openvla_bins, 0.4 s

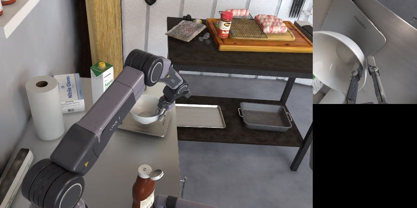R 11 47 1222, -30 59 75, 66 70 -29, 9. Camera 894, 7 -79 -61

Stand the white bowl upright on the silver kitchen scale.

130 134 151 127 141 139 0
